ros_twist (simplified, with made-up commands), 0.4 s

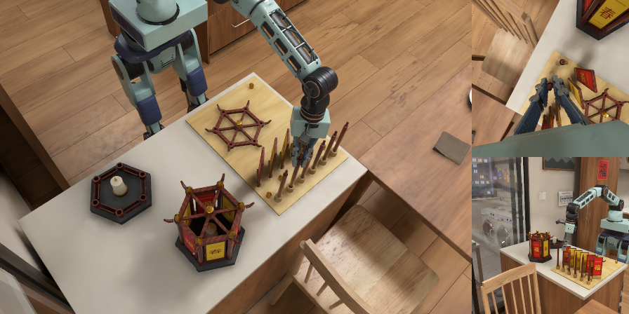R 737 -10 199, 13 -13 -98, -71 -71 0, 13. Base. Camera 1036 -583 1190, -37 37 -85, 66 75 4

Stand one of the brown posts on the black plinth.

twist: {linear: {x: -0.074, y: -0.062, z: 0.197}, angular: {x: 0.00, y: 0.00, z: 0.00}}
gripper: {position: 0.008}
cmd_vel: {linear: {x: 0.000, y: 0.000}, angular: {z: 0.000}}
